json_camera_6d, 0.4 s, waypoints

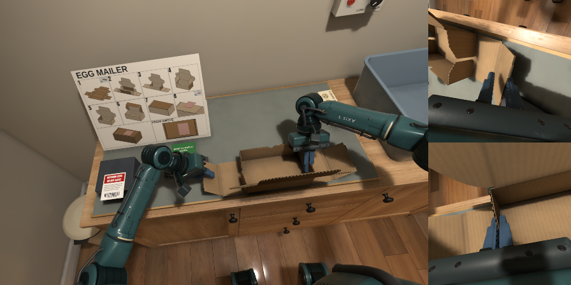R 305 82 714, 13 92 36, -99 13 1, 3. L -21 109 711, 61 35 71, -78 41 47, 20. Base. Camera 718, -8 -53 -85
{"right": {"position": [0.305, 0.082, 0.714], "rotation": [0.041, 0.356, -0.934, -0.991, 0.135, 0.008], "gripper": 0.003}, "left": {"position": [-0.021, 0.109, 0.711], "rotation": [0.124, 0.843, -0.523, -0.784, 0.407, 0.469], "gripper": 0.020}, "base": [0.000, 0.000, 0.000]}

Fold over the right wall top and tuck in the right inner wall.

{"right": {"position": [0.306, 0.086, 0.716], "rotation": [0.034, 0.334, -0.942, -0.991, 0.134, 0.011], "gripper": 0.003}, "left": {"position": [-0.004, 0.093, 0.690], "rotation": [0.123, 0.843, -0.524, -0.909, 0.308, 0.281], "gripper": 0.011}, "base": [0.000, 0.000, 0.000]}
